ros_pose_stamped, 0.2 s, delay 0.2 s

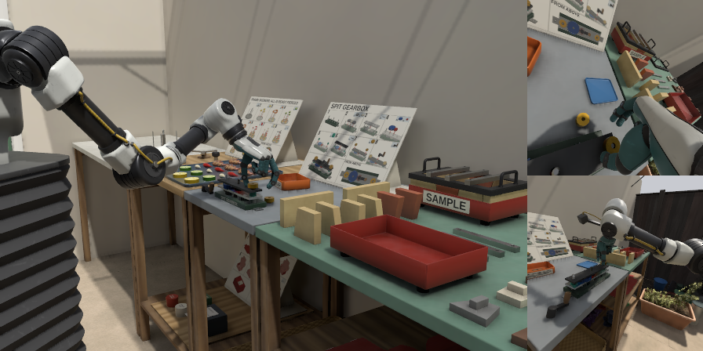R 524 -450 71, 0 0 -100, 18 -98 0, 51, tips 14 10 123, 24 76 125, 7 76 125, -10 41 61, -21 39 56. Base. Camera -783 -1009 386, 90 38 -20, 38 -92 -1
pose: {position: {x: 0.5236, y: -0.4501, z: 0.0714}, orientation: {x: -0.996, y: -0.091, z: 0.000, w: 0.002}}
gripper: {position: 0.0511}
thumb: {thumb_x: 0.0144, thumb_y: 0.0099, thumb_z: 0.1234}
index: {index_x: 0.0240, index_y: 0.0761, index_z: 0.1249}
middle: {middle_x: 0.0066, middle_y: 0.0759, middle_z: 0.1249}
ring: {ring_x: -0.0098, ring_y: 0.0410, ring_z: 0.0615}
little: {little_x: -0.0214, little_y: 0.0395, little_z: 0.0561}
base: {forward: 0.0000, left: 0.0000, turn_left: 0.000}

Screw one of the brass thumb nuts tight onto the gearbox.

pose: {position: {x: 0.5286, y: -0.4746, z: 0.0711}, orientation: {x: -0.995, y: -0.095, z: 0.000, w: -0.002}}
gripper: {position: 0.0440}
thumb: {thumb_x: 0.0152, thumb_y: 0.0175, thumb_z: 0.1247}
index: {index_x: 0.0240, index_y: 0.0762, index_z: 0.1249}
middle: {middle_x: 0.0066, middle_y: 0.0759, middle_z: 0.1248}
ring: {ring_x: -0.0098, ring_y: 0.0415, ring_z: 0.0649}
little: {little_x: -0.0214, little_y: 0.0395, little_z: 0.0581}
